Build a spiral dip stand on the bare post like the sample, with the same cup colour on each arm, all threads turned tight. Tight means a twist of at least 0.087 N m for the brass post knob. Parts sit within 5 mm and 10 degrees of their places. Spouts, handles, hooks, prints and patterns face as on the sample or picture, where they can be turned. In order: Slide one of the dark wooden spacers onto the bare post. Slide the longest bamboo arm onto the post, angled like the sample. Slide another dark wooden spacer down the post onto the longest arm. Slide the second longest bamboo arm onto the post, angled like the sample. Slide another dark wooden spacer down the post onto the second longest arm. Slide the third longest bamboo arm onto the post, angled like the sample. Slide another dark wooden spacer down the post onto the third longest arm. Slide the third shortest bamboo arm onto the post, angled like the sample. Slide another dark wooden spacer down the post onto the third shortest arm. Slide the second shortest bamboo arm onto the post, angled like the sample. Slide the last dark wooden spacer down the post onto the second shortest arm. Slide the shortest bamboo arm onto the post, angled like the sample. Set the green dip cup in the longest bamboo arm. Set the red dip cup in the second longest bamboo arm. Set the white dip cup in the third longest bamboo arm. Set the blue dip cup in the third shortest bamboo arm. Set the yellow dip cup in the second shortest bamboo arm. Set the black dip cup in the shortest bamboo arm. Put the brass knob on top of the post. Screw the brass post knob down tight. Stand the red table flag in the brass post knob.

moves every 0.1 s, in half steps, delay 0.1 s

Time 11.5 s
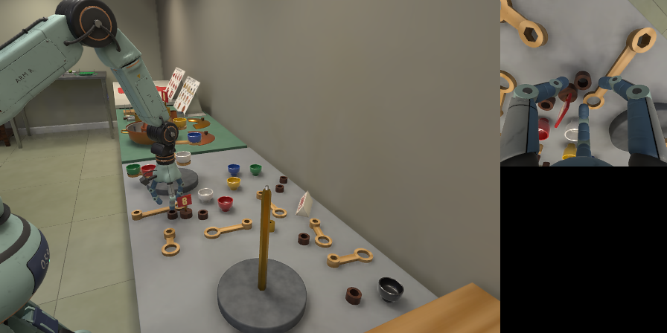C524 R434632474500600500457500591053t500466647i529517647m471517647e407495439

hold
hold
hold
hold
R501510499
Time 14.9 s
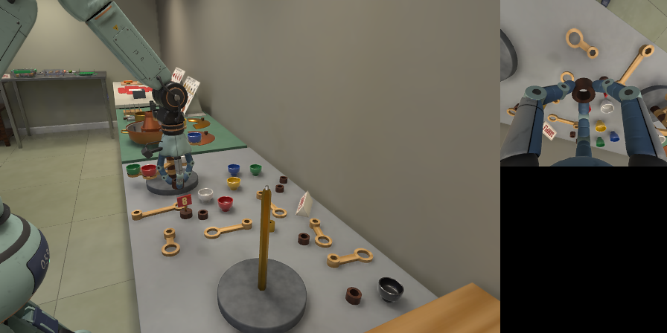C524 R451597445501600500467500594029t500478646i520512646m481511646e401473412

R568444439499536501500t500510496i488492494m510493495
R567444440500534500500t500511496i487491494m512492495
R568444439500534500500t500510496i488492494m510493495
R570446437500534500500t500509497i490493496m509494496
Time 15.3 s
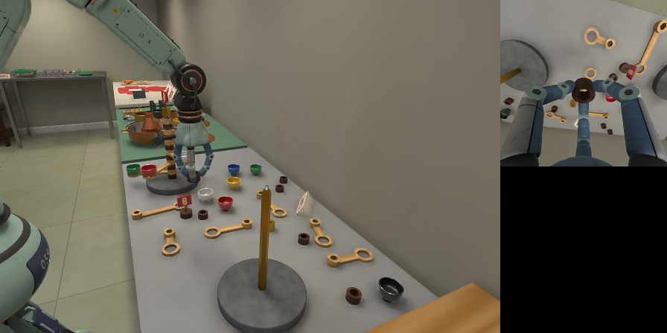C524 R465585432500600501493499600029t500477646i520511646m481511646e402470404

R569446436500532500500
R567446437500530500500t500510496i488492495m510493495
R568448439499530499500t500511495i487491493m512492494
R570450437499530499500t500512495i486491493
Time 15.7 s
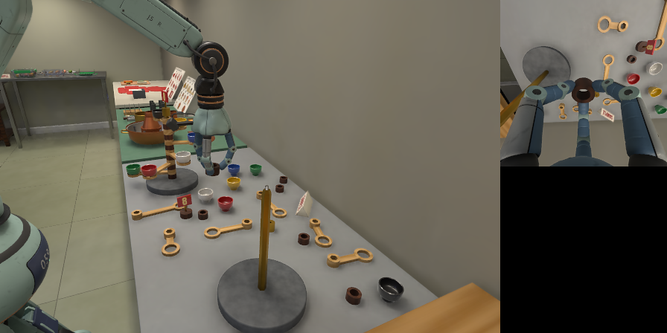C524 R478574420500600501514499599029t500477646i520511646m481511646e405471398

R570450434500530500500m513492494
R571454433500528500500t500511496i488492494m511493495
R571458433499528499500t500509496i490492495m510493496
R572466430499528499500t500511496i488492495m511492495
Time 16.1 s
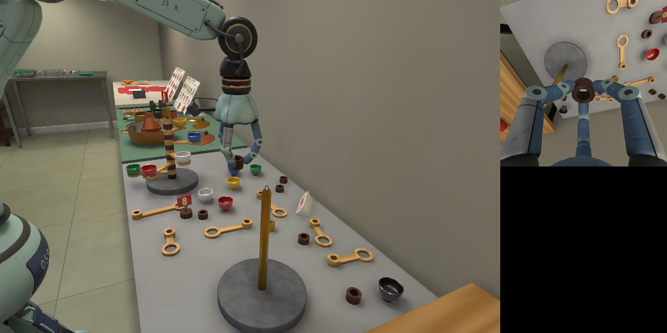C524 R495563404500600501538499592029t500477646i520511646m481511646e412475394

R570474432499526499500t500512495i487491493m513492494
R561488440500522500500
R550498451500518500500
R535504467499512499500
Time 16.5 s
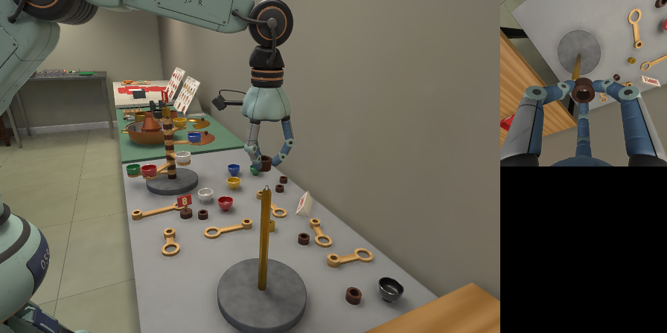C524 R510558390500600501555499584029t500477646i519511646m481511646e422484388

R522504479499508499500t500509496i492493496m508494496
hold
R503500497
R500500500t500509497
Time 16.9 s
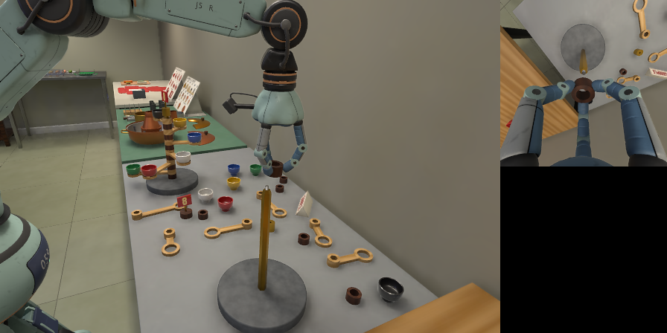C524 R514558386500600500559499581029t500477646i520511646m481511646e427489386

hold
hold
R491512503499500496500
R481524504497500491500
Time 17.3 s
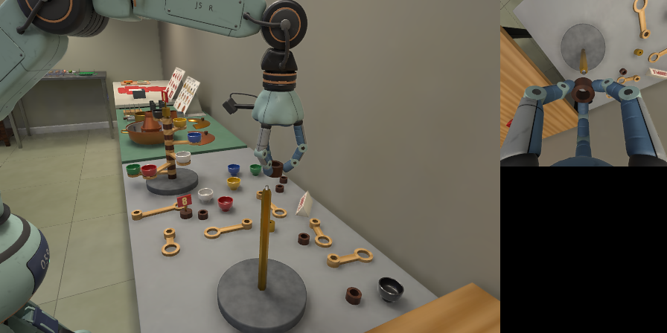C524 R514559386501600500559499581029t500477647i520511646m481510646e427489386

R479532504499500490500
R484538504499500493500
R494536503499500496500
R500528500499500499500
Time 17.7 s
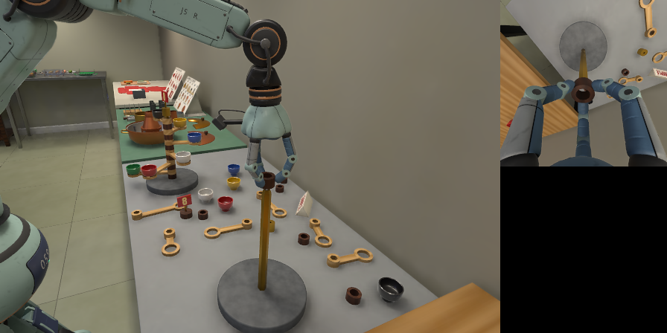C524 R510565387506600499559497581029t500477647i520511646m481510646e422483387

R500526500
R500530500501500499500
R499540499511500495500
R497550497520498489500
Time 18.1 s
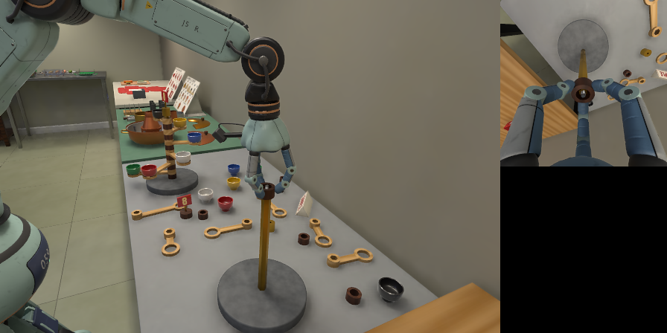C524 R510573387508600500559495581029t500477647i520511646m481510646e423484387

R497550494527498485500t500510496i491493496
R497546494533500483500t500511495i489492495m510493495
R496544493535500481500t500512495i488491494m512491494
R496546493533498480500i487489493m513490493
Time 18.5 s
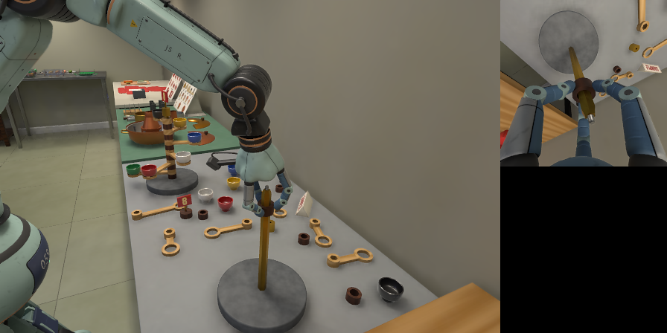C524 R510583387518596521556472578029t500478645i520512647m480511646e422483382

R497556494532498481500t500509497i488489493m512490494
R497566494529498484500t500509497i487487492m514489492
R499582496520500489500
R501592499
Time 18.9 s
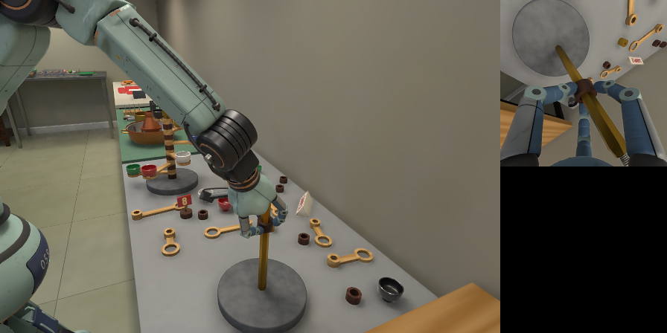C524 R509595386529587540551451570030t500481643i519516647m479513648e424486376

R503596500t500506499i487484491m515488491
R501596501
R501596501
R500596500
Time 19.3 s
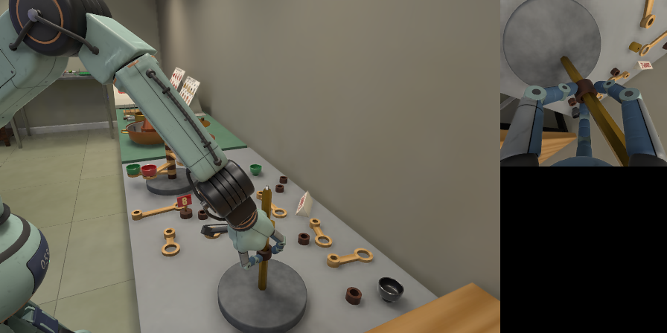C524 R509615386530586541551449569030t500482643i519516647m479514648e432496373

R500588500t500505500m516488491
R500574500
R500554500
R500536500
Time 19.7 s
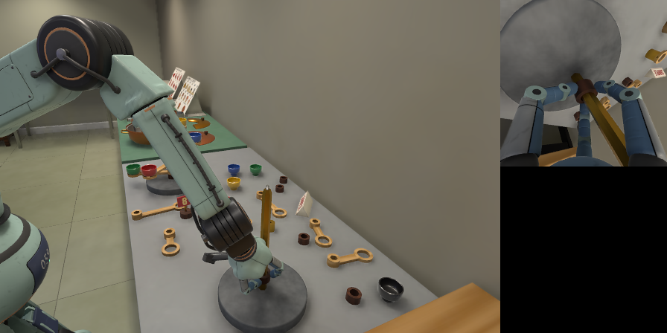C524 R509631386530586541551449569030t500482643i520516647m479514648e439508372

hold
R500508500t500503500i486483490m517488490
hold
hold
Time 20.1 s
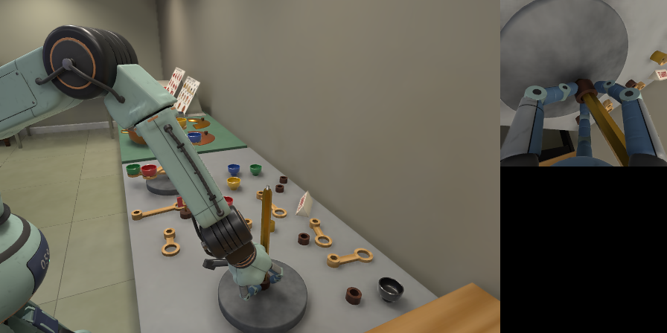C524 R509634386530586541551449569030t500482643i520516647m479515648e440511372

hold
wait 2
R500500500500500500500
hold
hold
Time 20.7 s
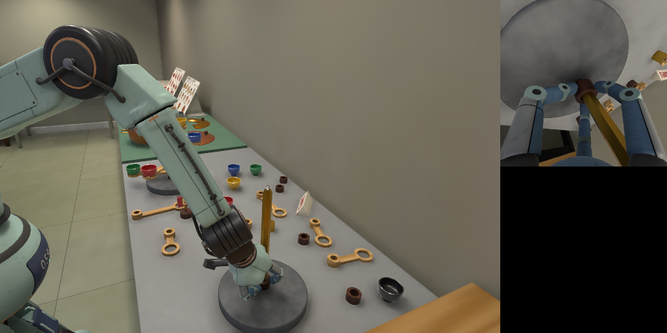C524 R509634386530587540552450570030t500481643i520516647m480514647e440511372

hold
R500502500503498497500t500503501i485488491m516489491
R497500500506498497500t500501500i494493496m508495496
R492492491t500499500i501500500m499500500
R484478480t500497500i503501500m498501500
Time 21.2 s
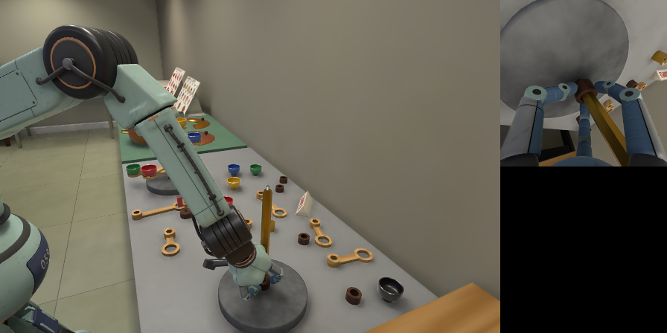C524 R509634386530586541551450569030t500481643i520516647m479515647e440511372

R470460465500500500500t500495501i504501500m497502500
R455448460497502503500t500489502i509503499m492504499
R434448479493504507500t500489502i508501499m493502499
R419452510487502512500t500491502i505500499m495501499
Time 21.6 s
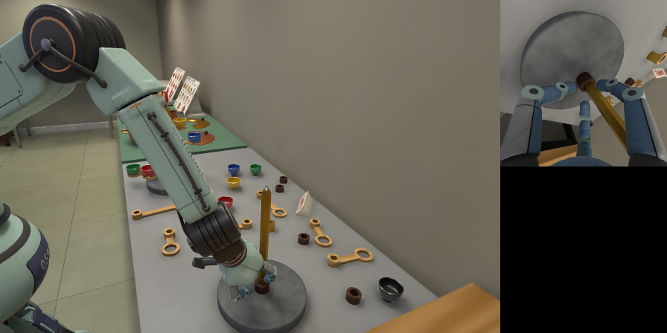C524 R503627379530587540552450569041t500476644i525518648m475517648e436503369

R414462542481490512500m498499499
R416472565477478511500t500497501i500499500
R418482579477466508500
R421486585477460505500
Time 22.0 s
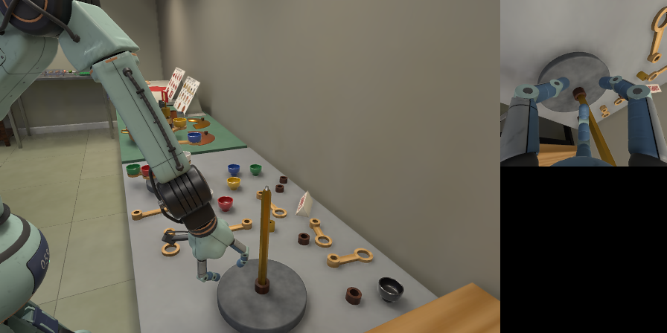C524 R485619386522593530551463578053t500467646i530518647m470518646e426488377

R424490588480456502500
R425492590483452502500
R426496588484450504500
R428498590486450502500
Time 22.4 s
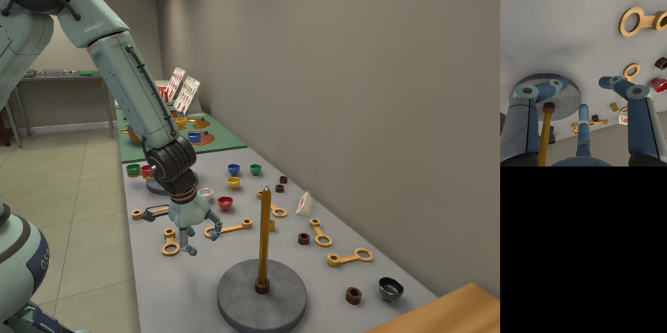C524 R468617404512597521523477594053t500466647i530518647m470517646e419480390

R429498588487450501500
R426500588490448501500
R425502587492448500500
R425506587492448500500
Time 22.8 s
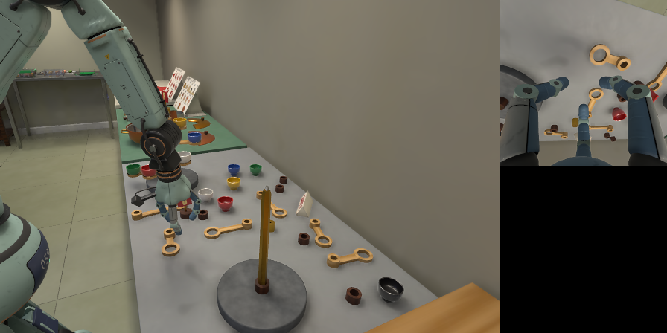C524 R452616423505599514486487598053t500466647i530518647m470517646e412477403

R424508585493446501500
R424508585493446501500
R425508584494448500500
R424512582496448501500
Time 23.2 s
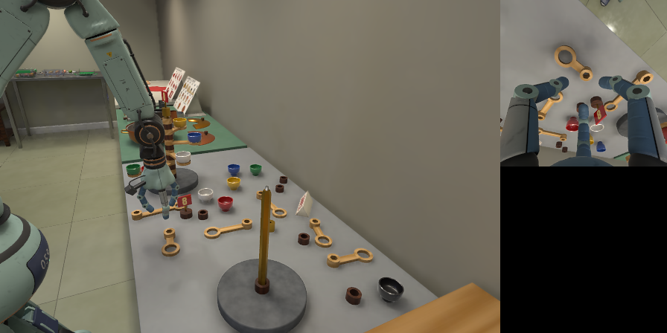C524 R436618441501600509449493586053t500466647i530518647m470517646e406477415

R421516582496446501500
R422516581494448500500
R422520581496450498500
R425526575497454497500
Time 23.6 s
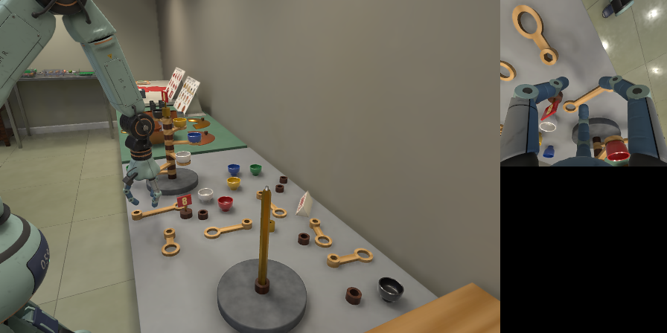C524 R419621459499600504419497559053t500466647i530518647m470517646e399479428

R436534563497462497500
R450538547499472499500
R474534525499486499500
R493526510
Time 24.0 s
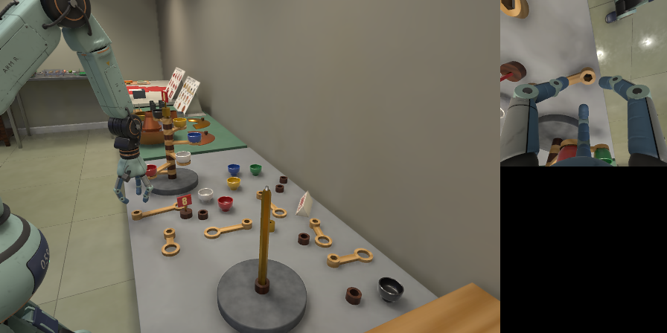C524 R405628472500600501406500534053t500466647i530518647m470517646e393485441

R500514500
hold
hold
R500500500
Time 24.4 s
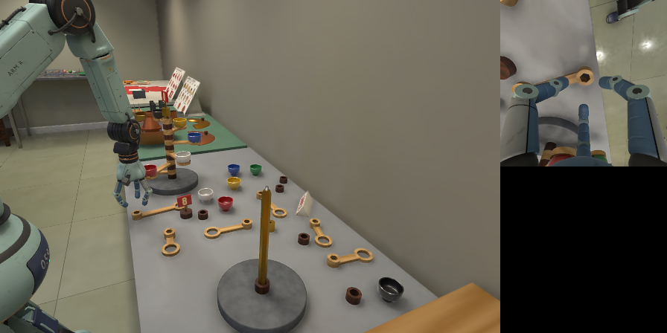C524 R404631473500600500405500532053t500466647i530518647m470517646e393488443

hold
hold
R499512499500498500500
R499526496
R499536496500498500500
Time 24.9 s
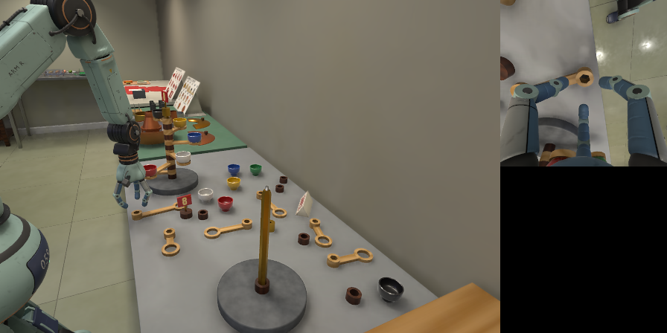C524 R404633473500600500405500531053t500466647i530518647m470517646e393489444

R499540499
R499538499
R499530499
R500520500
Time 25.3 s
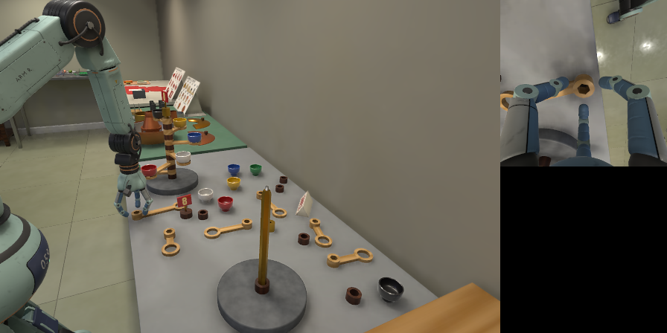C524 R404641473500600500405500531053t500466647i530518647m470517646e396495448

R500514500
R500508500
hold
hold
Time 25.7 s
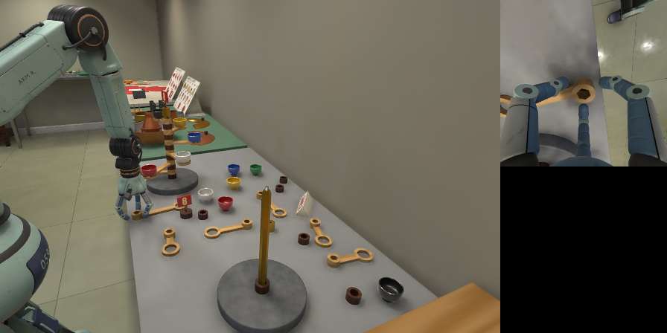C524 R404644473500600500405500531053t500466647i530518647m470517646e397498450

R500500500t500506500i495496500m505497500
Rt500512500i489493500m510494500
Rt500512500i489494500m510494500
R500500500499502501500i493496500m510494500
R500500500499500501500t500504499i494497498m505497499
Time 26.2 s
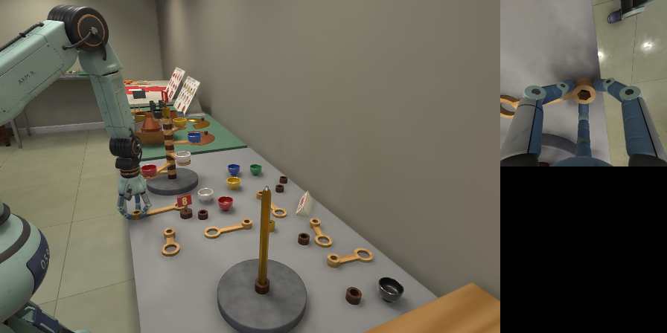C524 R404644473500600500405500531032t500477647i521513647m479512646e397498450

R500498500500498500500t500506497i490494495m507496496
R500484500t500508496i489493494m508495495
R501464499501498499500
R510436493500490494500m508496497
